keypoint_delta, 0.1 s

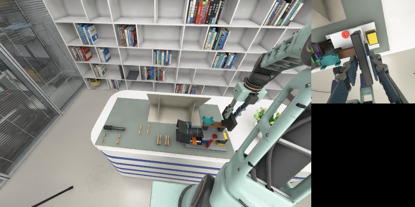R 396 481 388, -1 100 0, 99 1 -11, 28. Base. Camera 787, 0 72 70, 100 0 0

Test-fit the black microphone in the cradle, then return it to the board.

R500477500 B500500500
